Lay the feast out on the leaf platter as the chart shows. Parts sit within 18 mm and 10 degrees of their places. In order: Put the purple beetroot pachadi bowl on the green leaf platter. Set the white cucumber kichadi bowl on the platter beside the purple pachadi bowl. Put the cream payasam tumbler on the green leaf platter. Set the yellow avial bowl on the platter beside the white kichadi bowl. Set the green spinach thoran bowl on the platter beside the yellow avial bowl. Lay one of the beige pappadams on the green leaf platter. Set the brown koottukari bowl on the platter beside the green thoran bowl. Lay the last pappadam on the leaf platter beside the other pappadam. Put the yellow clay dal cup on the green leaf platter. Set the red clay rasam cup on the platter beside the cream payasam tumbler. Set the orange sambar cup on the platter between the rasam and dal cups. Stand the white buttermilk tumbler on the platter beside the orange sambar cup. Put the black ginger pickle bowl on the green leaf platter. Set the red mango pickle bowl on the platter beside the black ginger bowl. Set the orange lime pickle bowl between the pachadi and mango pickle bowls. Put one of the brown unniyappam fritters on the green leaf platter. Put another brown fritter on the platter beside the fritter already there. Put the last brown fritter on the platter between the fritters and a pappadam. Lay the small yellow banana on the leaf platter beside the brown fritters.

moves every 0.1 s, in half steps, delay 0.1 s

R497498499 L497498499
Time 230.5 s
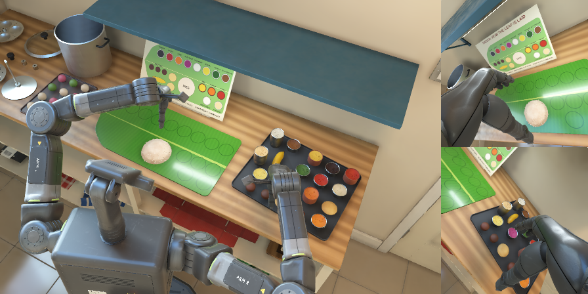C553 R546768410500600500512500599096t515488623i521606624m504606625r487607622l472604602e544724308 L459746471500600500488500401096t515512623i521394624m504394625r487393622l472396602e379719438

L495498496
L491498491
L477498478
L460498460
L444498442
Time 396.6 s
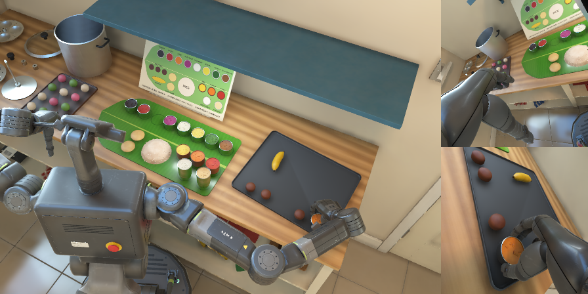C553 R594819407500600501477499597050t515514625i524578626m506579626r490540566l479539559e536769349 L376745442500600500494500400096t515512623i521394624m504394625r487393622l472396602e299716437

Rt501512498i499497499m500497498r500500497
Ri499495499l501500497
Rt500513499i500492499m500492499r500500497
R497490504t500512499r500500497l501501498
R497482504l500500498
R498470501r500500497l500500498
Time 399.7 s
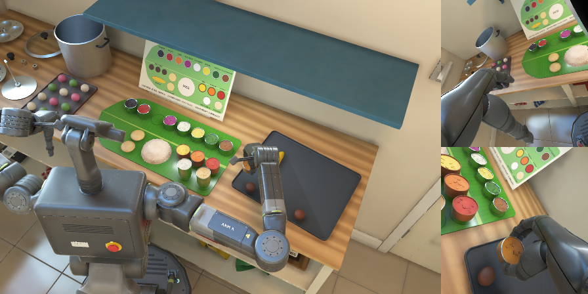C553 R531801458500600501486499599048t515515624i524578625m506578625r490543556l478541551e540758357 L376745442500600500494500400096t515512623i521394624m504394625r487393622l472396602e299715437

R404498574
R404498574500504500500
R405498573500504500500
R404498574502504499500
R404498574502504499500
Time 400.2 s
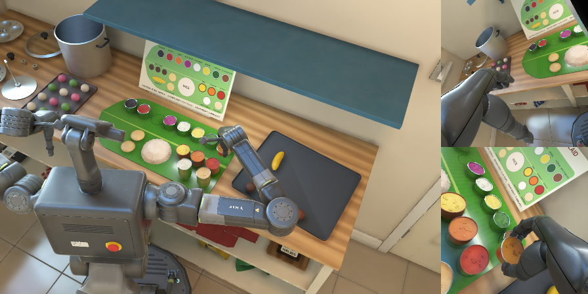C553 R507801477500600501489499599048t515515624i524578625m506578625r490543556l478541551e549760385 L376745442500600500494500400096t515512623i521394624m504394625r487393622l472396602e299715437

R404498574500504500500
R405498573500504500500e475518643
R404496574500504500500
R404496574503504501500
R404498572501504502500
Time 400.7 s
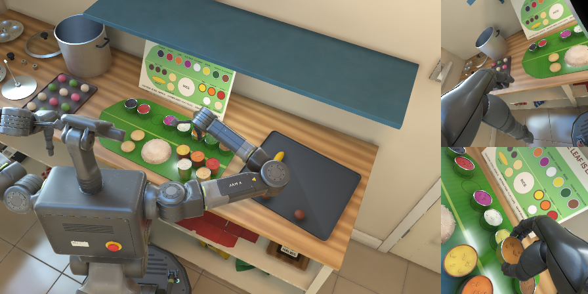C553 R483801497500600501492499600048t515515624i524578625m506578625r490543556l478541551e545766422 L376745443500600500494500400096t515512623i521394624m504394625r487393622l472396602e299715437

R406498571500504500500
R406498571e425502606
R404500572502504499500e420498597
R406504571e415500587
R411516566502504499500e416508572
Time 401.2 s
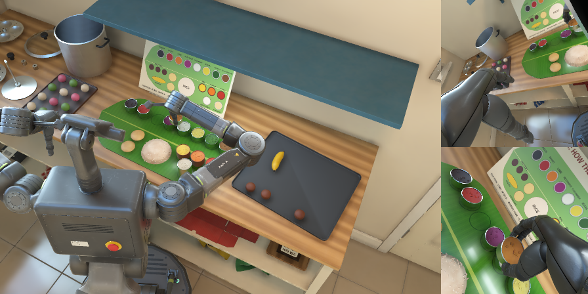C553 R459801516500600501495499600048t516515624i524578625m506578625r490543556l478541551e528767451 L375746443500600500494500400096t515512623i521394624m504394625r487393622l472396602e299715437

R420530559e420514559
R437544547501502502500e437522543
R457548534e457524525
R478548519
R491542505
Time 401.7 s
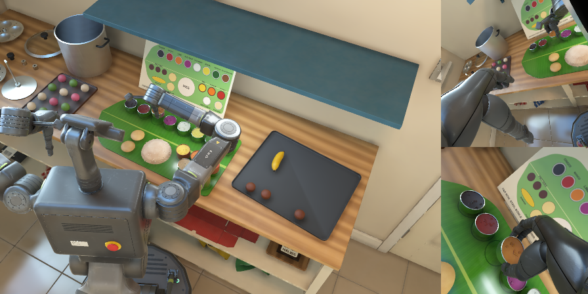C553 R441810530500600500498500600048t516515624i524578625m506578625r490543556l478541551e510771465 L375746443500600500494500400096t515512623i521394624m504394625r487393622l472396602e299716437

R501536497
R502522499t501510499i499495500m500495499
R502510499t500503500i500498500m500498500
R501504497t500499500i500501500m500501500
Rt500499500i500501500
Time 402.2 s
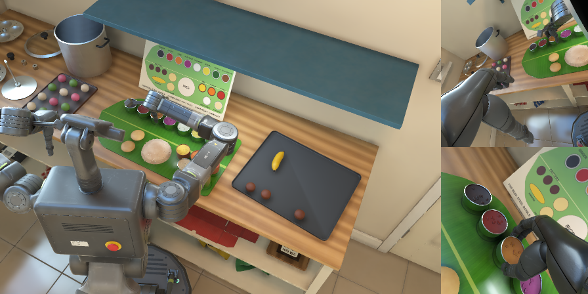C553 R439818532500600501498499600049t516515624i524579625m506579626r490543556l478541551e508775465 L375746443500600500494500400096t515512623i521394624m504394625r487393622l472396602e299715437

Rt500498500i500502500m500502500
Rt500498500i500502500m500503500
Rt500495500i500506500m500506500r500499501l500499501
Rt500494500i500507500m500507500r500499502l501498503
Rr500498506l500498505
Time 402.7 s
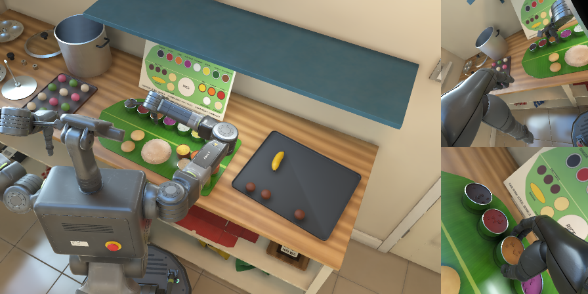C553 R439818531500600501498499600054t516512625i524581625m507582626r490543556l478541551e509776465 L375746443500600500494500400096t515512623i521394624m504394625r487393622l472396602e299715437

R503498496i499502500r500499504
R504498495r500497504
Rt499499500r500499505l500501503
R501496497
Rl501500502
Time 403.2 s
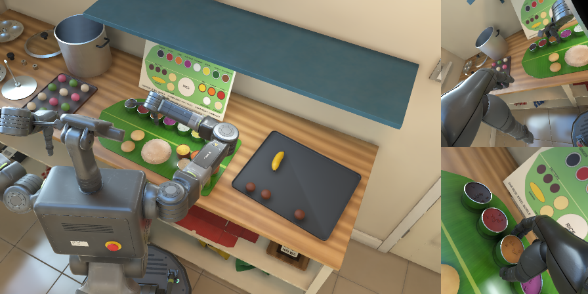C553 R440819531500600501498499600066t515506625i523587625m507588626r490539563l478539556e509776465 L375746443500600500494500400096t515512623i521394624m504394625r487393622l472396602e299715437

Rl501500501
R499494498r500500501
R501486497l500500501
R501474497
R501458497l500499501
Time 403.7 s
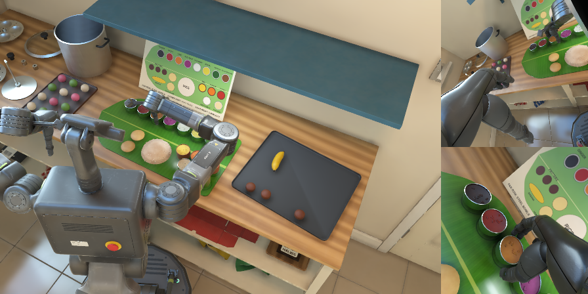C553 R440817531500600501498499600067t515506625i523587625m507588626r490540566l479540559e509775465 L375746443500600500494500400096t515512623i521394624m504394625r487393622l472396602e299715437

R506450494t500504500i500496500m500495500
R518448483502498499500
R535454468500496500500t500504500i500496500m500495500
R557466449500492500500t500504500i500496500m500496500e562480460
R572480436500488500500t500504500
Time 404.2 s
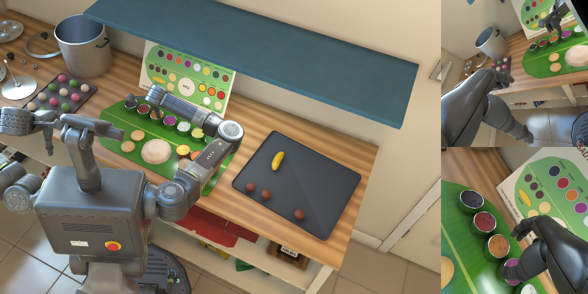C553 R444806526500600501496499600058t515510625i523583625m507583626r490540566l478539560e513770463 L375746443500600500494500400096t515512623i521394624m504394625r487393622l472396602e299715437

R583490426500486500500r500500499
R587496421498486501500t500500499r500501500
R587500421498486501500t500501500
R587500421499484498500
R587498421499484498500
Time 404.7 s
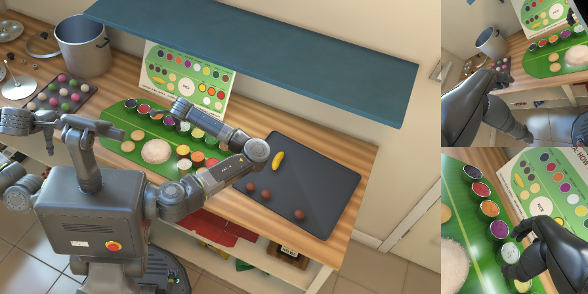C553 R466804507499600502484498599053t515513624i523580626m506580626r490541566l478539560e534769443 L376746443500600500494500400096t515512623i521394624m504394625r487393622l472396602e299716437

R587498421498486501500r500499500
R586498422498486501500
R587498421500486500500
R587498421500486500500
R586498424498486501500
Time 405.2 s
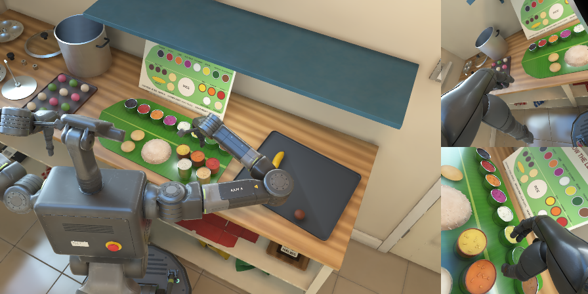C553 R486804489500600502472498596052t515513625i523580626m506580626r490540566l478539560e549765409 L376746443500600500494500400096t515512623i521394624m504394625r487393622l472396602e299716437

R586498424497486499500
R586498424499486498500e486476369
R586498424500484500500
R586500424500484500500
R586504424499486498500
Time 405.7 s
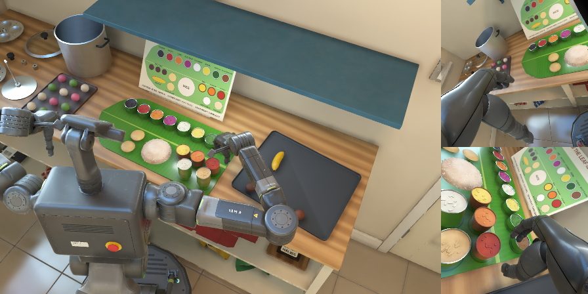C553 R511804467499600502458498591052t515513625i523580626m506580626r490540566l478539560e547758374 L376745442500600500494500400096t515512623i521394624m504394625r487393622l472396602e299715437

R583508426499486498500
R582512429497486499500e468506431
R576518434498486501500e472514443
R558520448500488500500
R542518464499492498500
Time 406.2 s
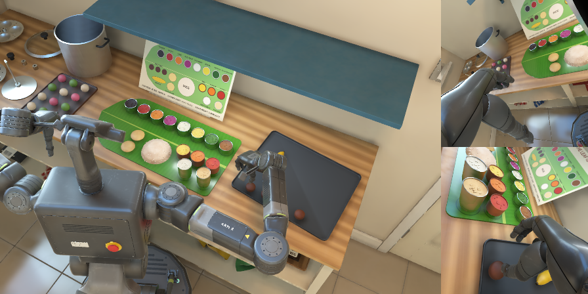C553 R530807449499600501449498586052t515513625i523580626m506580626r490540566l478539560e538758353 L376746442500600500494500400096t515512623i521394624m504394625r487393622l472396602e299716437

R522514481
R508510494499498498500
hold
hold
hold
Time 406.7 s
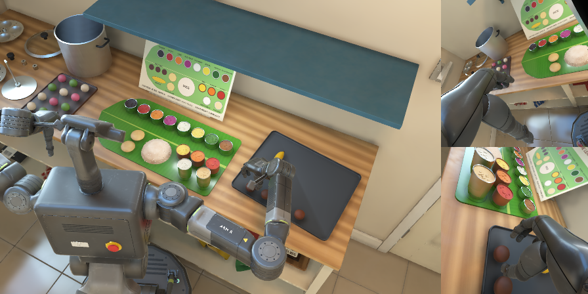C553 R536810444499600502446498584052t515513625i523580626m506580626r490540566l478539560e536759350 L376745442500600500494500400096t515512623i521394624m504394625r487393622l472396602e299715437

hold
hold
R496498505
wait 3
R497510504
R497520504
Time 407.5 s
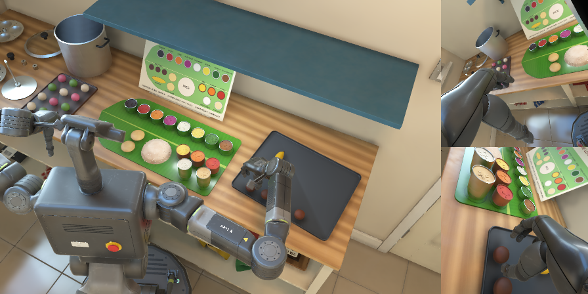C553 R536810444500600502446498584052t515513625i523580626m506580626r490540566l478539560e536759350 L376745442500600500494500400096t515512623i521394624m504394625r487393622l472396602e299715437

R499532503
R499538503t500503500i500497500m500497500
R499536503t500508500i500492500m500491500
R498526501t500512500i500488500m500487500
R498514501t500511500i500489500m500492500
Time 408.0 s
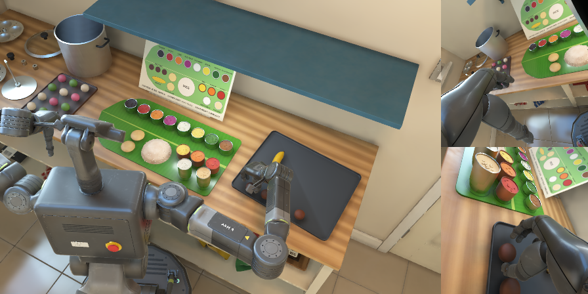C553 R536818445499600502446498584046t515516625i523577626m506577626r490540566l478539560e537759351 L376745442500600500494500400096t515512623i521394624m504394625r487393622l472396602e299715437

Rt500504500i500494500m500494500
Rt500500499i500499499m500498499
Rt500505499i500498499m500496499r500501498l500501498
Rm500497499r500500497l501500497
Rt500506499i500498500r500500497
Ri500497500m500497499r500500497l501501498
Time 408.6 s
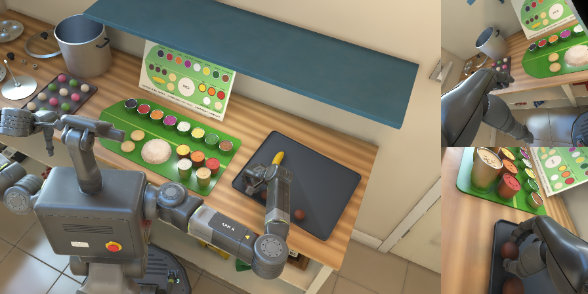C553 R536820445500600502446498584030t515523624i524569625m507568625r490540565l478539558e537759351 L376745442500600500494500400096t515512623i521394624m504394625r487393622l472396602e299715437

Rr500500497l500500498
R496494502l500500498
R496488502t501505499r500501498l500501498
R498478501
R499468503
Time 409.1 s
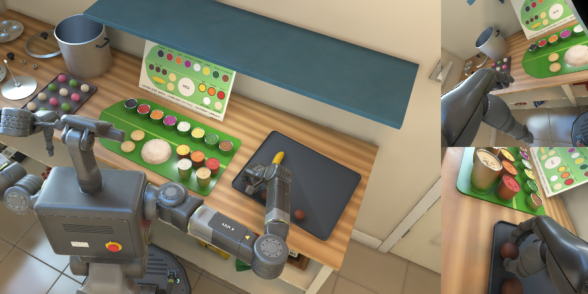C553 R535819445500600502446498584029t515524624i524568625m507568625r490540560l479540554e537759351 L376745442500600500494500400096t515512623i521394624m504394625r487393622l472396602e299715437

R499464503r499501499l500500499
R498466501
R498478501
hold
hold
